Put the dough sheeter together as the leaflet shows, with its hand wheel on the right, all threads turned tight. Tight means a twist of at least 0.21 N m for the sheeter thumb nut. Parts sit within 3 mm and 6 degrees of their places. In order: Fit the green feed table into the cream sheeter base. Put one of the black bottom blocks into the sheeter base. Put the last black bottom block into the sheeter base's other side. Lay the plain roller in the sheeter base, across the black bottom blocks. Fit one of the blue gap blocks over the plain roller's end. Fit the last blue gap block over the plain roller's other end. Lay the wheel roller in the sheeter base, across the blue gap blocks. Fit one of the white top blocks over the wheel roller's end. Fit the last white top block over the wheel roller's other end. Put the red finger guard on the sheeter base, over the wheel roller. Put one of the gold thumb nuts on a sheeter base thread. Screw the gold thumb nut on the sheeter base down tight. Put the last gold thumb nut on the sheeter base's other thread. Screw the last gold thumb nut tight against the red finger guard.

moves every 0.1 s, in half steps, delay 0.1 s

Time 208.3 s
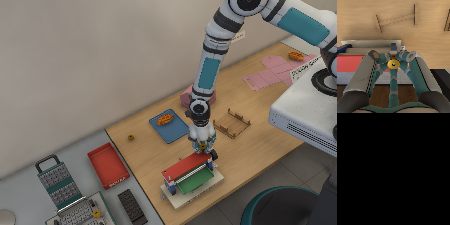C543 R506734441500600500587500451025t500480647i520493647m512516647r487518647l480494647e542576437

R504500501500602500500t500515492i482507489m488485489r510485490l519505489
R504498501500604500500m489486490
R502498500500604500500t500513493l518504490
R502498500500604500500
R502498500500602500500m489486490
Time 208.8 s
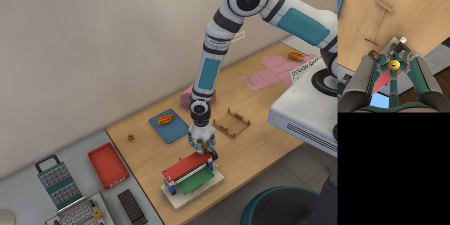C543 R506734441500600500511500401023t500481646i518494646m511516646r488516646l481495646e542576438

R502498500500602500500
R502498500500604500500
R502498500500604500500
R502498500500604500500
R502498500500604500500
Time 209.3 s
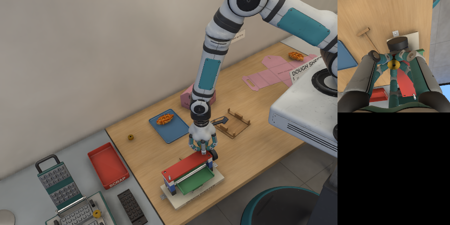C543 R506734441500600500425500433023t500482646i519494646m511516646r488516646l481495646e542576437

R502498500500604500500i484507490l518503490
R502498500500604500500
R502498500500604500500
R502498502500604500500
R502498502500604500500
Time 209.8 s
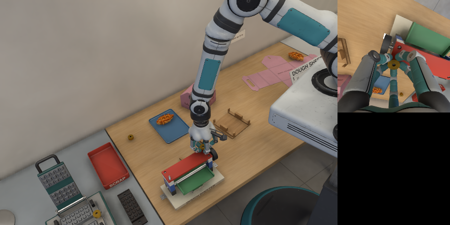C543 R506735441500600500403500523023t500481646i519494646m511516646r488516646l481494646e542577437

R504498503500604500500
R504498503500604500500
R504498501500604500500
R504498501500604500500
R504498501500604500500i484508490m488487490l518502490
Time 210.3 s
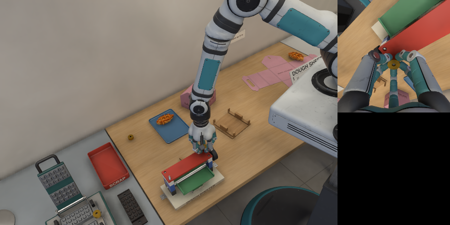C543 R505735441500600500464500593023t500481646i519494646m512515646r488516646l481494646e542577437

R504498501500604500500
R504498501500604500500
R504498501500604500500
R504498501500604500500
R504498501502604500500
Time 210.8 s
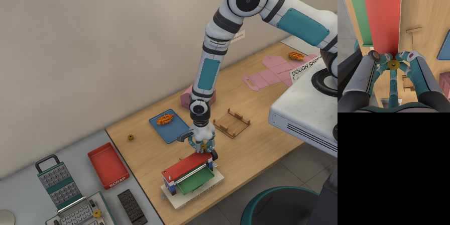C543 R505735441500600499556501583023t500481646i519494646m511516646r487516646l481494646e542577438

R504498501502604500500
R504498501500604500500
R504498501500594500500
R504498501500556500500
Ri484507491r512487491l518503490
